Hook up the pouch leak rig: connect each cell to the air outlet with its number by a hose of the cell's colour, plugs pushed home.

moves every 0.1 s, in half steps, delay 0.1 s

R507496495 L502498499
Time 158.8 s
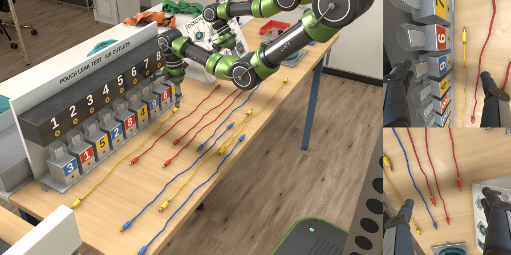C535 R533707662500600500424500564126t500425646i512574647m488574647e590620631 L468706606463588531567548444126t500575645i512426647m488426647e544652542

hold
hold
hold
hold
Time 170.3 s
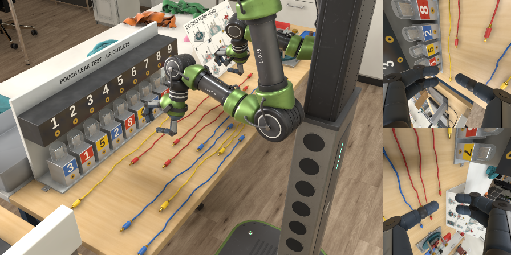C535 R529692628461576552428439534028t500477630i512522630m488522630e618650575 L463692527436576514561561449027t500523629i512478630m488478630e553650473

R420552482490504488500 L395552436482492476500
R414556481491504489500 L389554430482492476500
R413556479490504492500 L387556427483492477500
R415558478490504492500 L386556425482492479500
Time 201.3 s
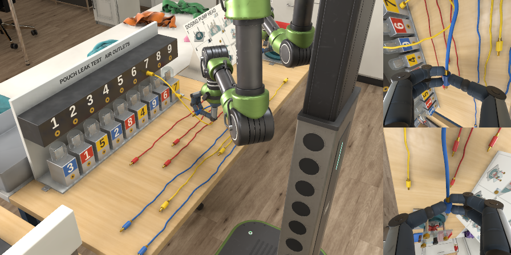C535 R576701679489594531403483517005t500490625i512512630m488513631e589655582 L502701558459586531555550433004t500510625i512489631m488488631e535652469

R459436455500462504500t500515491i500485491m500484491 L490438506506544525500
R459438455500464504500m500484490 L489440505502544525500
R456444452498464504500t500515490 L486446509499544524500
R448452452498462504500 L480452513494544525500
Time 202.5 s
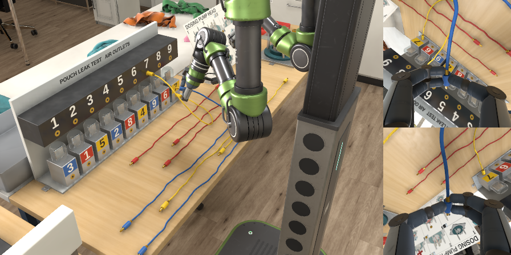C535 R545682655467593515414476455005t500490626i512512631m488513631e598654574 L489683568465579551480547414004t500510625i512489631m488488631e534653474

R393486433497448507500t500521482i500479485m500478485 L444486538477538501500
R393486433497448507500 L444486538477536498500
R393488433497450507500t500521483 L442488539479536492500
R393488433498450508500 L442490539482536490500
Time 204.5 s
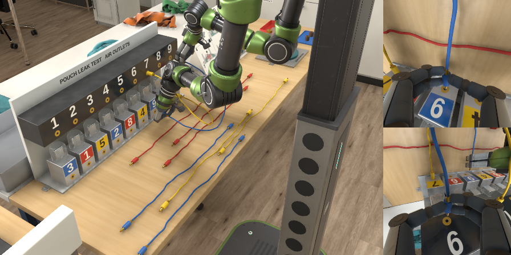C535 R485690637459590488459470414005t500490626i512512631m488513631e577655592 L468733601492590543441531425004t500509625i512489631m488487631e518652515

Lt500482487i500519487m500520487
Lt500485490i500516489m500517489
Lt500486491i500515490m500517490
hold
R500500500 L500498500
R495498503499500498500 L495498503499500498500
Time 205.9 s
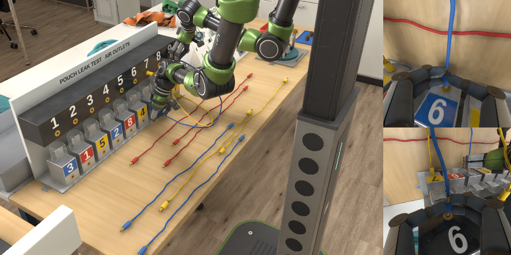C535 R480690641461591487457469415005t500490626i512512631m488513631e570653596 L463734605496591540442531424004t500510625i512489631m488487631e513649524

Rt500516489i500483489m500483489 Lt500484490i500516489m500518489
Rt500518486i500481487m500481487 Lt500482487i500518487m500519487
Rt500520484i500480486m500479486 Lt500480485i500520486m500521486
Rt500521483i500479485m500478485 Lt500479484i500521485m500522485
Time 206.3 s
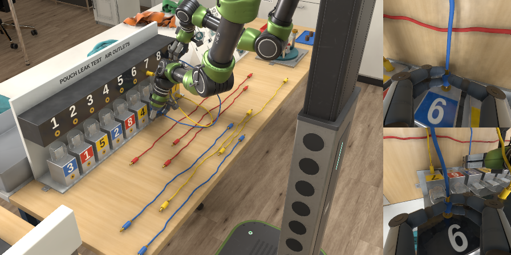C535 R479690641461591487457469415005t500490626i512512631m488513631e568653596 L462734606496592540442531424004t500510625i512489631m488487631e512648525

hold
R495498503 L493496504
R488498508 L486496509
R480498513 L478496514
R473498517 L470498519
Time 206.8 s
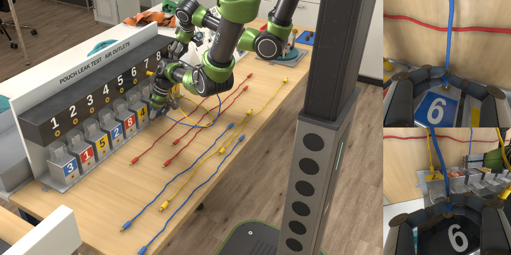C535 R479690641461591487457469415005t500491626i512512631m488513631e568653597 L462734606496592540442530424004t500509625i512489631m488487631e512648526

R471498518 L466496521
R469498518 L464496525
R465498520 L461496527
R467500519 L466498524
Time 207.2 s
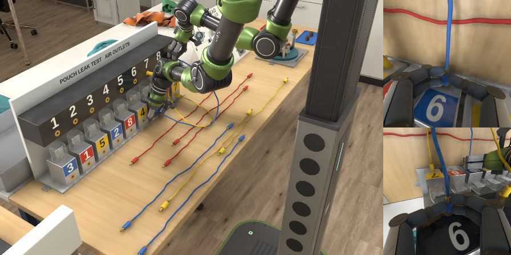C535 R477690643461591487457469415005t500491625i512512631m488513631e565652598 L460734607496592540442530424004t500509625i512489631m488487632e510646529

L467498523
R478498514 L474498519
R485498510 L483498513
R490498506 L489498509
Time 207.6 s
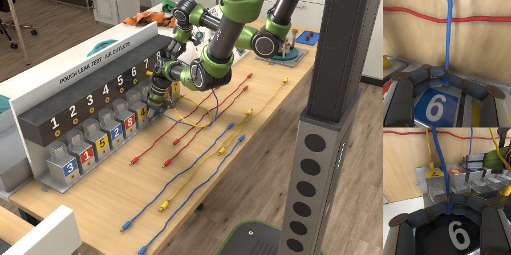C535 R477690643461591487457469415005t500491625i512512631m488513631e564651599 L460734607496592539442530424004t500509625i512489631m488487632e509645530

R494498502 L494498506
R494498502 L495498503
hold
hold
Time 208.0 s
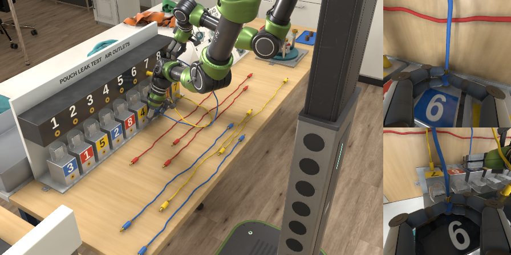C535 R477690643461591487457469415005t500491625i512512631m488513631e566652598 L460734607496592540442530424004t500509625i512489631m488487632e510647528

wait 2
R494498502t500518486i500481488m500480487 L493498504t500482486i500519487m500520486
R496498500t500507495i500492494m500491493 L495498503t500493495i500508493m500509492
Rt500492502i500505499m500504498 L497498502t500508502i500494498m500496497
R497498499t500486504i500510500m500509499 L498500501t500514504i500490499m500491499
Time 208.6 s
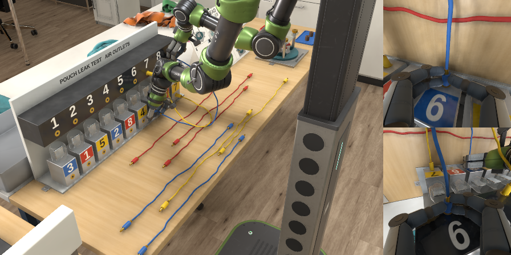C535 R477690643461591487457469415005t500490625i512512631m488513631e566652598 L460734607496592540442530424005t500509625i512488631m488487631e510647528

R500498500t500485505i500511500m500511500 Lt500516505i500489500m500490500
Rt500490503i500509501m500507501 Lt500510503i500491501
Rt500497501i500503500m500504501 Lt500503501i500497501m500497501
L503496498m500499501
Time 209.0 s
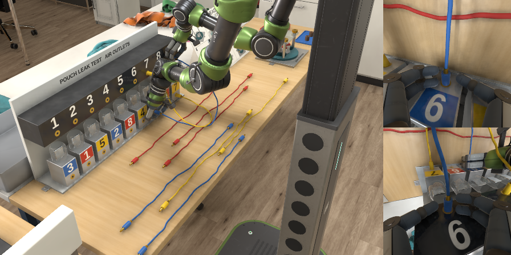C535 R476690643461591487457469415030t500476630i512523631m488522630e566652598 L459734608496592540442531424030t500524629i512477630m488478630e510647527

Rt500501500i500499500 Lt500499500i500501500
R501500497m500499500
Ri500499500m500499500 Lm500501500
hold
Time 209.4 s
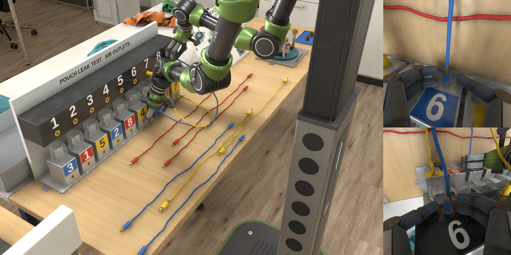C535 R476690643461591487457469415029t500476630i512523631m488523631e566652597 L460734608496592540442531424029t500524629i512477631m488477631e511647527

R509488499 L504486491
R521468499 L508464479
R532454498 L507438462500498500500
R535450495 L502412444500494500500
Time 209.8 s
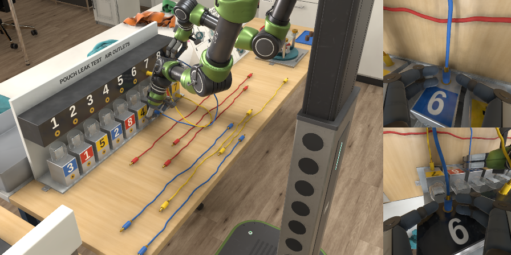C535 R477689643461591487457469415028t500477630i512522630m488522631e567652597 L460733607496592540442531424028t500523629i512477630m488478631e511648526

R533460493 L498394430500488500500
R527472490 L495382425497484499500
R524484489 L498374430497484499500
R520490490500502500500 L505366440497482499500
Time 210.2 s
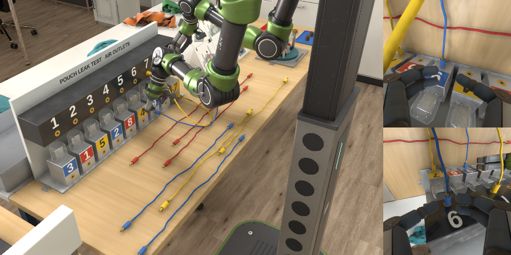C535 R483682642461591487457469415028t500477630i512522630m488522631e569653596 L460716596494592539447530421028t500523629i512477630m488478631e516652515

R520492490 L514360451497482499500
R520492490 L519356459497482499500
R530498495499510498500 L523374462501482502500
R548510505501522497500 L527408464504480507500
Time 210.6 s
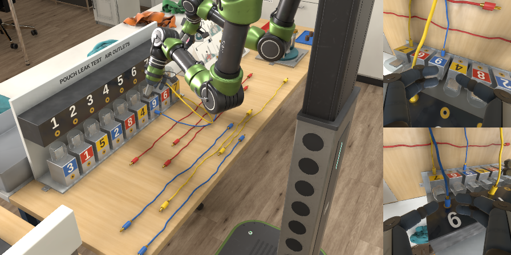C535 R485681641460591487456469415028t500477630i512522630m488522631e572653595 L461694589490592538455529416028t500523629i512478630m488478631e519653510

R565522516501536494500 L528450466508478509500
R577528524501546494500 L528486470508474509500
R582532528503550493500 L526506474510474508500
R583534530503550493500 L523518476509472506500
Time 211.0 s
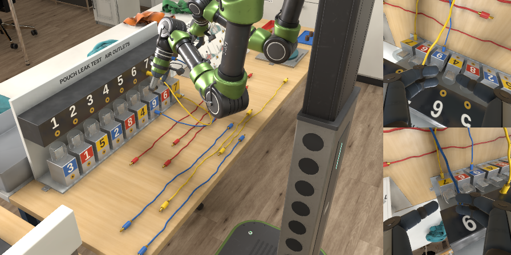C535 R493683643461592493444470423028t500477630i512522630m488522631e577654593 L464686584483590539462531413028t500523629i512478630m488478631e522654506

R582534533503552493500 L522522479508472505500
R581536534503552493500 L521524477509472504500
R578538541503552493500 L521526477509470504500
R574542550503552493500 L518528479511464502500
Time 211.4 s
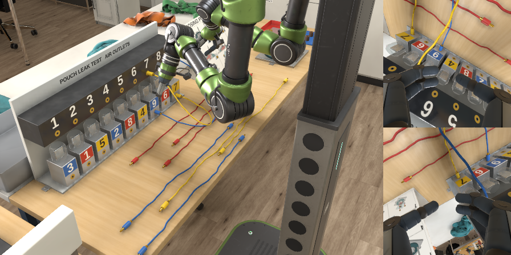C535 R507689649464593506422474444028t500477630i512522630m488522631e583655590 L468689581473588540477534409028t500523629i512478630m488478631e525655500

R569544560504552495500 L516530480513460501500
R566546567503552493500 L514530481513456499500
R566548570503550493500 L514532481515454498500
R566548570503550493500 L514530481516454495500
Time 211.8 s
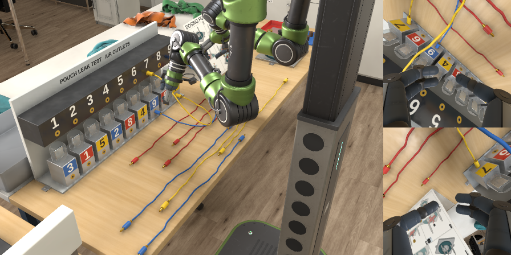C535 R518697659470594517408477467028t500477630i512522630m488522631e585655589 L470694578464585539496540409028t500523629i512478630m488478631e528655496

R569548568503550493500 L516530480515452493500
R573548563504550495500 L517530478515452490500
R579546557502548496500 L518530477515450490500
R579546554502546496500 L519528478512450490500
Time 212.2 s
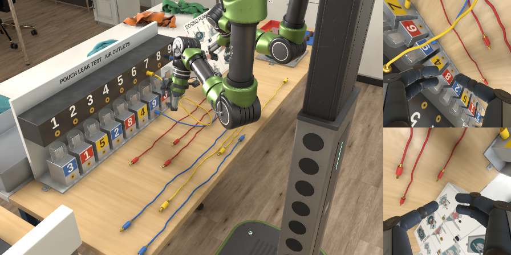C535 R529704670478594525402480492028t500477630i512522630m488522631e583655592 L472699575457583536521547414028t500523629i512478630m488478631e529655493

R581544553501546494500 L519528478511450488500
R580544551503544493500 L521528477510452486500
R581544553503544493500 L519528478509452487500
R581544553503544493500 L519528478508452486500
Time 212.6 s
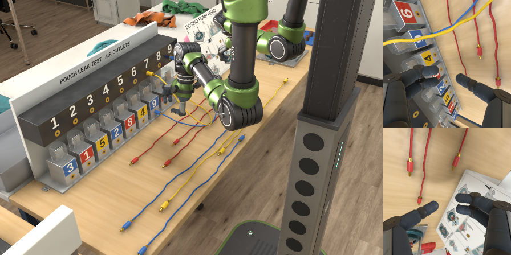C535 R540711678486595529403482513028t500477630i512522630m488522631e582655594 L474703572454584530542550425028t500523629i512478630m488478631e530655491

R582544555501544494500 L519528478505450485500
R585546555501542494500 L521530477504450483500
R584548553502540496500 L519536478498452482500
R580550551504538495500 L520548480493456481500
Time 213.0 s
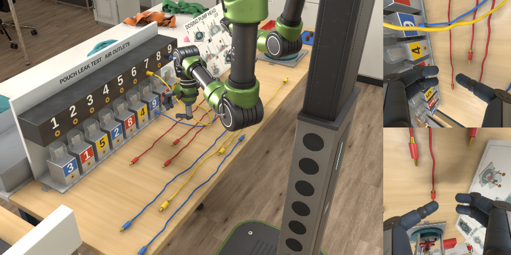C535 R554719688497595532409485538028t500477630i512522630m488522631e581654600 L478708568454587519567548443028t500523629i512478630m488478631e530655491

R566552541502532496500 L515568486484464482500
R543550527502522496500 L510594489474476481500
R523542514 L504602495467488481500
R509534504 L502596499467498481500
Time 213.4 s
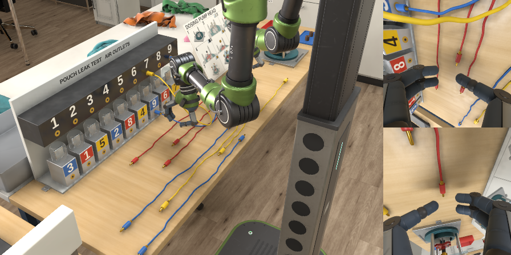C535 R564727694505594533416486552028t500477630i512522630m488522631e580653607 L480720566460592502581536453028t500523629i512478630m488478631e528655495

R504522500500502500500 L500570500474502486500
L502540499485502491500
R502504496
hold
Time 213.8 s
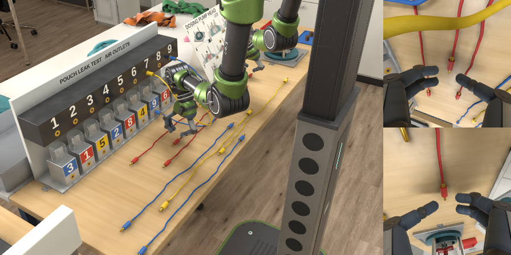C535 R565731695505594533417486553028t500477630i512522630m488522631e579652608 L480730566467594490583523449028t500523629i512478630m488478631e523654505

hold
L501500497
hold
L499500498
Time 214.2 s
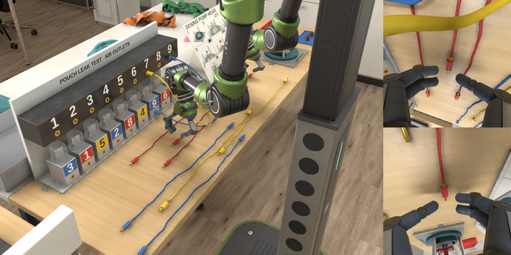C535 R565731694505594533417486553028t500477630i512522630m488522631e579652608 L480731566468594489583522449028t500523629i512478630m488478631e522654506

hold
hold
hold
R498506497500502500500 L496508500493502497500
R497516495502504499500 L494518502489504493500
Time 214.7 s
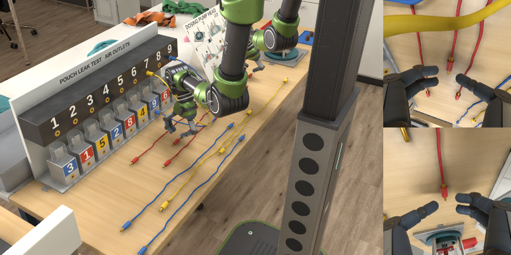C535 R565731694505594533417486553028t500477630i512522630m488522631e579652608 L480731566468594489583522449028t500523629i512478630m488478631e522654506

R495532496 L493532504486504492500
R498542497 L497542502489502493500
R499542498 L498542501492502495500
R501534497 L501534497
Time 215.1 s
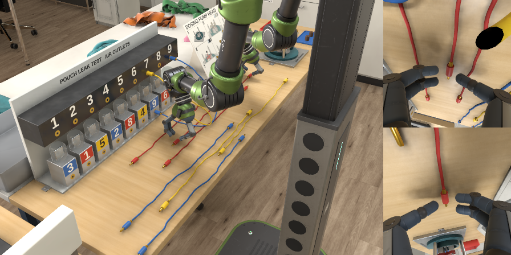C535 R564736694506594533417486555028t500477630i512522630m488522631e578652610 L479736567471594483583516446028t500523629i512478630m488478631e519653512

R501520497 L501522497
hold
L501504497500500500500
hold
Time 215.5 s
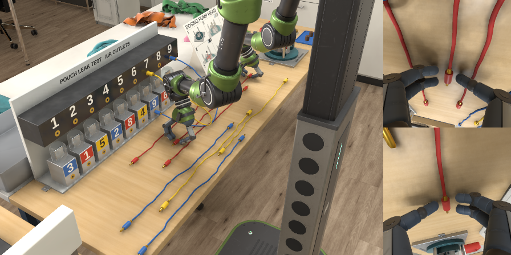C535 R565740694506594533418486555028t500477629i512522630m488522631e578651612 L479740566472594482582514445028t500523629i512478630m488478631e518652515

hold
hold
R501502497t500505500i500495500m500495500 L501502497t500495500i500505500m500505500
R501504497 L501504497
Rt500505500i500495500m500495500 L499506498i500505500m500505500
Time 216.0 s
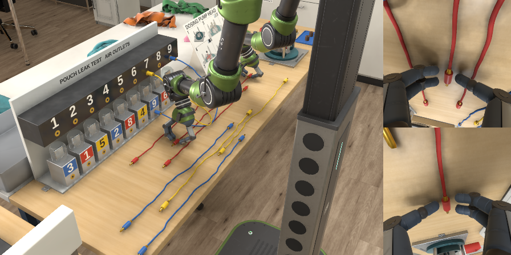C535 R565740694506594533417486555026t500478629i512521631m488521631e577651612 L479740566472594482582514445026t500522629i512478630m488479631e518652515

R499504498t500504501i500495500m500495500 L499506498t500496501i500505500m500505500
R499504498t500504501i500495500m500495500 Lt500496501i500505500m500505500
Rt500504501i500495500m500495500 Lt500496501i500505500m500505500
Rt500504501i500495500m500495500 Lt500496501i500505500m500505500
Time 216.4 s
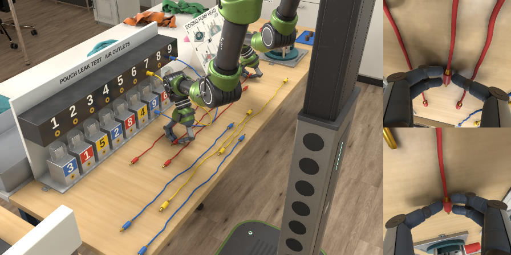C535 R565740694506594533417486555012t500486629i512514631m488514631e577651612 L479740566472594482582514445012t500515629i512486630m488486631e517652515

Rt500499501i500499500m500499500 Lt500501501i500505500m500501500
Rt500509494i500493496m500492495 Lt500496498i500503498m500504497
Rt500518486i500485491m500485490 Lt500486490i500511493m500512492
Rt500524479i500480487m500480486 Lt500478481i500517488m500519487
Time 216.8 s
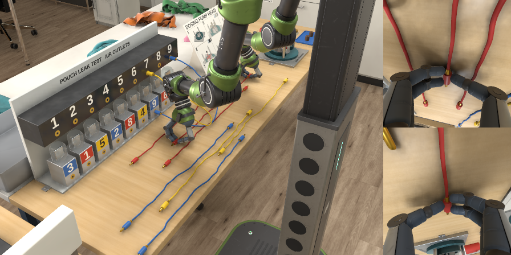C535 R564740694506594533417486555007t500488628i512512630m488512631e577651612 L479740566472594482582514445008t500513628i512488630m488488631e517652516

R502500499t500522482i500480487m500479486 Lt500477480i500519487m500521486
Rt500520484 Lt500479483
Lt500480485
hold
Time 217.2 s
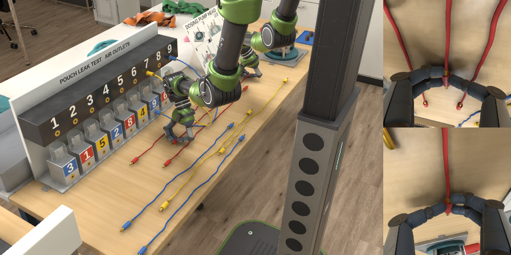C535 R564740694506594533417486555005t500490625i512512630m488513631e577651612 L479741566472594482582514445004t500510624i512488630m488488630e517652515

hold
hold
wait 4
R507476496 L507476493504500502500
R515450490 L516450488508500505500
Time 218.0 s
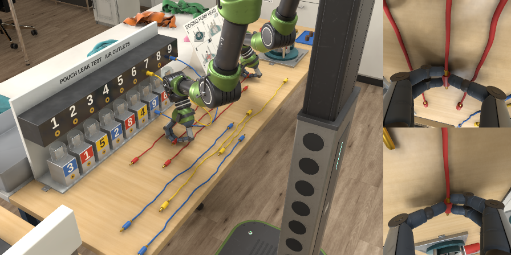C535 R564740694506594533417486555005t500490625i512512630m488513631e577651612 L479740567472594482582514445004t500510624i512488630m488488631e517652515

R528422480500496500500t500519486i500481488 L528424477518502510500t500481486i500519488m500521487
R541406467500492500500t500516489i500483490m500482489 L541408467529506515500t500484489i500516490m500518489
R554396451500484500500 L560400452537514517500t500484490
R562390437502478499500t500518486i500482488m500480487 L573392444537520517500t500482487i500518488m500520487
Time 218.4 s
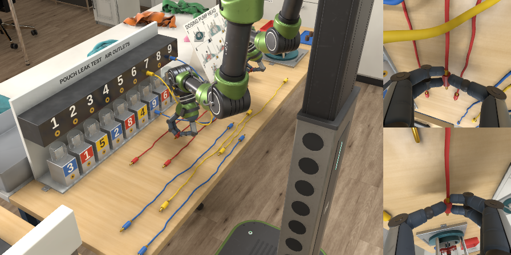C535 R568732692506594533417486553005t500490625i512512630m488512631e581653605 L482732565468594490581522446004t500510625i512488630m488488631e523655504

R562388425501470497500t500520484i500480487m500479485 L578390441534528516500t500480484i500520486m500522485
R553390419501466497500 L572390445530534514500
R526398422501462497500 L549398457524540516500
R496408427501460497500 L525408472520544516500
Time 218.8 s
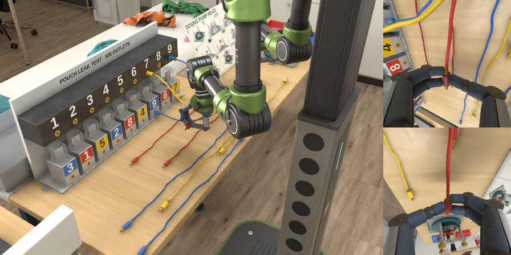C535 R577713681500594534409486539005t500490625i512512630m488512631e587655589 L495713556459590514569541441004t500510625i512489630m488488631e534654480

R469418432501458497500 L506418487513546517500
R453424437501458497500 L496424493510548520500t500481486i500519488m500521487
R447428439499458498500 L491428496507548522500i500519487
R445428440499458498500 L489430498502548522500t500480484i500520486m500522485
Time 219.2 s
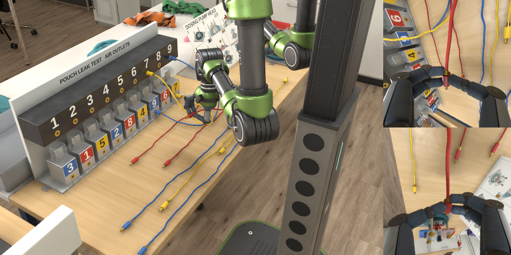C535 R573700670494594534402488518005t500490625i512512630m488512631e592655577 L496700554457585532549551429004t500510625i512489630m488488631e537651468

R446430437499456498500 L487430499501548523500
R443432437499456498500 L486432500498548523500
R432442434499456498500 L481440503495548522500
R417454432500456500500 L474452507490548521500
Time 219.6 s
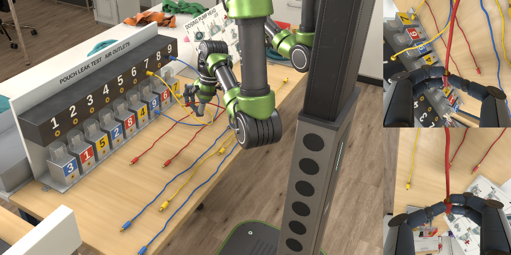C535 R564689661488594531401489495005t500490625i512512630m488512631e597654572 L494689554457579544522556420004t500510625i512489630m488488631e538650463

R400468428502454499500 L464466514485546517500
R389478426502450499500 L457476518481546515500
R381486424502448499500 L454484520480544510500
R377490422500446500500 L451486519480542506500
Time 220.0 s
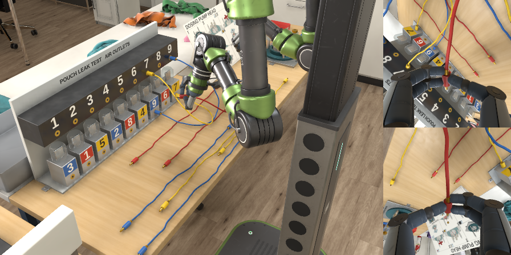C535 R551684651483594529404490474005t500490625i512512630m488512631e603653572 L489684556461579548499552414004t500510625i512489630m488488631e539651466

R374490421501446502500 L451486519481540503500
R373490420501446502500 L449486521481540500500
R373490420501448502500 L449486521482538497500
R373490420500448500500 L449486521484538494500
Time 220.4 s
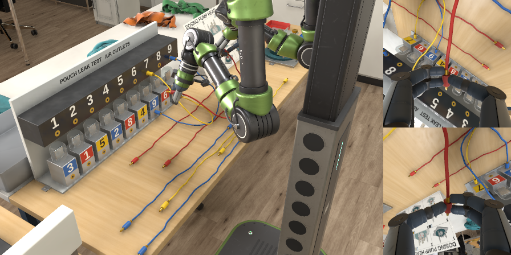C535 R529682638475594523417491445005t500490625i512512630m488512631e603654579 L481682560472584547476541412004t500510625i512489630m488488631e538653474

R370490419499448498500 L448486519485538491500
R369490420498450497500 L448486519488538489500
R369488420498450497500 L448486519491540489500
R371492421497452495500 L447488522495540492500
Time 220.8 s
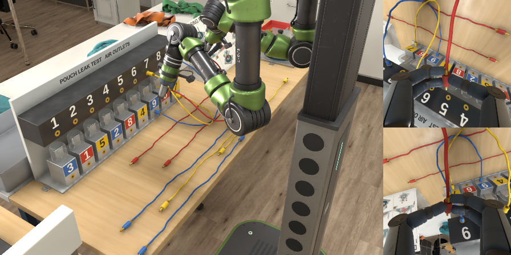C535 R511681627471594517433492427005t500490625i512512630m488512631e595655585 L474680563483588545462536415004t500510625i512489630m488488631e534655485

R382516430498456497500 L447492529500538496500
R396548445498464497500 L448500540502534499500
R421588469499476498500 L452512554502524499500
R447618491 L456520566
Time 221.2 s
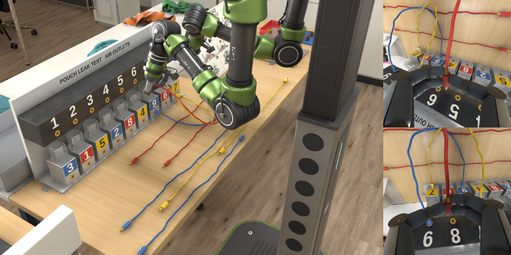C535 R492683616471595509452493413005t500490625i512512630m488512631e581655587 L465679567496589545447537424004t500510625i512489630m488488631e528655494

R465638508499494503500 L460526571
R476648515496498505500 L466530569
R479650518494500506500 L473534562
R482648516491502508500 L480538555
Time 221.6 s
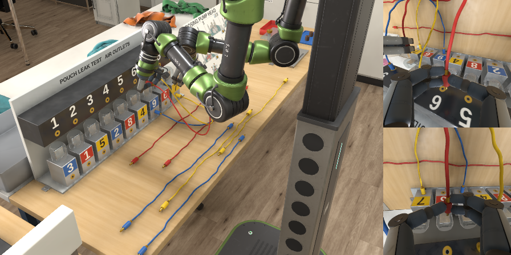C535 R483705615470595506457493410005t500490625i512512630m488512631e578655588 L458684579500589546443537427004t500510625i512489630m488488631e521655502

R483640513492502505500 L483536544
R484626512492502505500 L485530536
R488602510 L487520527
R491576508498500504500 L491512520
